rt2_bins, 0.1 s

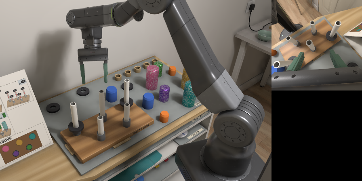R 468 347 202, -53 10 -85, 18 98 0, 72. Base. Camera -401 497 839, 74 -27 -62, -32 -95 3

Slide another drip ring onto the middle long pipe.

0 139 116 120 128 127 123 88 128 128 128
